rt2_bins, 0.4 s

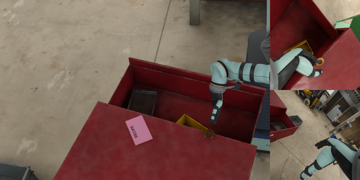R 404 20 486, 0 0 -100, 100 0 0, 81, tips 13 -10 103, 18 89 104, 3 90 105. L 346 594 255, 17 96 -24, 4 24 97, 20, tips 13 -22 105, 18 -54 105, 3 -56 106. Camera 329 1384 1471, 23 -58 -78, -97 -22 -12

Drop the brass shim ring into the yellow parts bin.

0 128 128 128 128 128 128 0 128 128 128 128 128 128 128 128 128 129 129 97 129 127 128 255 129 111 123 128 137 125 129 135 126
